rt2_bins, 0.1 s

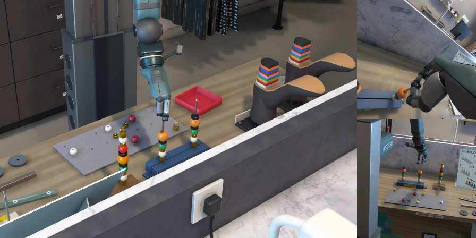R 651 -143 174, 2 6 -100, 94 -34 0, 9, tips 18 30 107, 18 63 108, 6 45 63. Base. Camera 1838 -828 1048, -72 44 -54, 50 86 4

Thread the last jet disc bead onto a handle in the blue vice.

0 128 128 123 134 126 120 255 128 128 128 128 128 128 128 128 128 128 128 128
